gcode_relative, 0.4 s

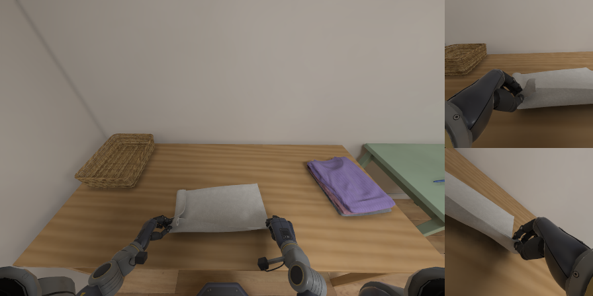R 352 -204 876, 37 0 -93, 93 0 37, 0, tips 16 47 121, 26 56 125, 3 57 124, -12 51 122, -28 54 109. L 355 223 877, 36 -56 -74, -93 -25 -27, 0, tips 16 -46 121, 20 -62 125, 4 -60 125, -12 -56 121, -27 -57 109. Base. Head 0 42. Camera 114 1 1543, 74 0 -67, 0 -100 0

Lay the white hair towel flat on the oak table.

T1 G91 G1 X-8.2 Y0.4 Z-10.3
T2 G91 G1 X-9.1 Y-0.4 Z-8.5 A8.1 B-4.0 C-14.0 S0.0
